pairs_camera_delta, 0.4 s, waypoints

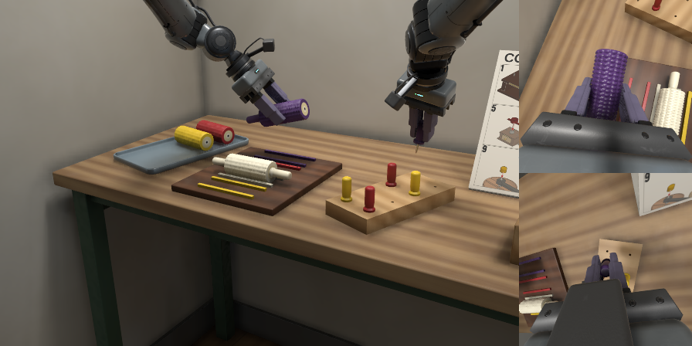R 317 -82 1101, 14 69 71, 78 37 -51, 16. L 52 -138 1287, 69 71 17, -41 57 -71, 46. Base. Camera 459, -3 -94 -35

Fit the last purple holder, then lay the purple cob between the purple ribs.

R: position x=-59 y=-26 z=+45 rotation rx=+13.5 ry=-8.9 rz=+20.2 grip=-16 | L: position x=+0 y=-1 z=+0 grip=-10 | base forward=+0 left=+0 turn_left=+0.0
